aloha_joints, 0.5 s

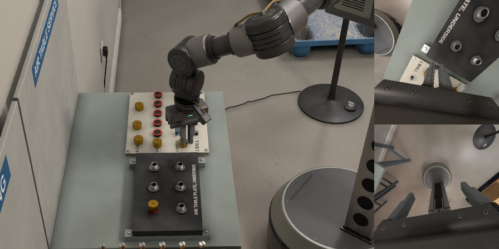R joints 122 10 -84 137 -73 29 -137, 310 -65 1236, 0 0 -100, 0 -100 0, 110. L joints 88 95 -116 88 -62 1 -129, 260 699 945, 0 -1 -100, 52 85 -1, 11. Torso joints 868. Camera -546 1775 2088, 47 -62 -63, -80 -60 1
[1.544, 1.665, -2.031, 1.535, -1.087, 0.024, -2.247, 0.10, 2.132, 0.175, -1.468, 2.386, -1.269, 0.512, -2.391, 1.00, 0.868]

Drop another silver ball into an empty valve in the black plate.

[1.521, 1.661, -2.116, 1.132, -1.025, 0.244, -2.582, 0.08, 2.128, 0.173, -1.471, 2.388, -1.269, 0.505, -2.388, 1.00, 0.870]
